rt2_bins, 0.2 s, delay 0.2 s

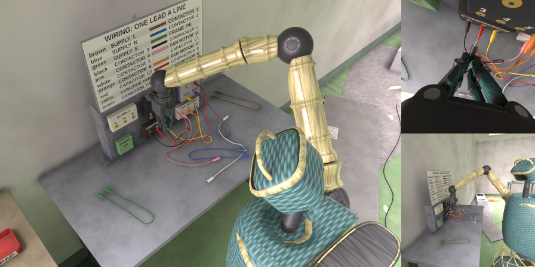R 729 -34 169, 3 1 -100, 8 -100 0, 10. Base. Camera -189 483 1193, 55 -42 -72, -61 -79 0

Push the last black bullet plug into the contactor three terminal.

0 138 131 127 128 126 130 255 128 128 128
